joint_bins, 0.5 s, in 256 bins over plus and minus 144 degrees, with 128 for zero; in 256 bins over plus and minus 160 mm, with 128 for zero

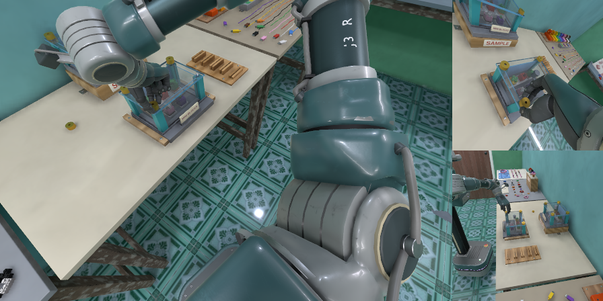R joints 127 39 -121 120 79 -89 120, 498 -144 119, 0 1 -100, 72 -69 -1, 18, tips 15 29 124, 24 63 125, 6 62 125, -10 43 56, -22 42 51. Torso joints 527. Base. Head -41 57. Camera 106 -49 455, 41 -36 -84, -65 -76 0

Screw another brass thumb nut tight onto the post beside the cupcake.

126 121 127 118 141 119 149 10 128 126 129 128 129 128 128 129 129 128 128 129 128 128 128 128 128 128 128 128 128
